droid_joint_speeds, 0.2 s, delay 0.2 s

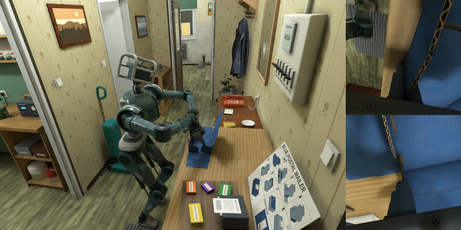R joints 97 36 -104 111 67 -73 79, 498 -118 83, 42 1 -91, -1 100 0, 0. L joints 76 34 -90 111 82 -67 -14, 393 25 19, -1 -35 -93, 100 0 -1, 3. Torso joints 376. Base. Camera 587 -1223 856, -23 87 -44, 97 22 -7

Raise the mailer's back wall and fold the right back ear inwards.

[-0.01, 0.02, -0.01, 0.04, -0.03, 0.00, 0.03, 1.00, 0.00, 0.00, 0.00, 0.00, 0.00, 0.00, 0.00, 0.99, 0.001, 0.000, 0.000, 0.00]
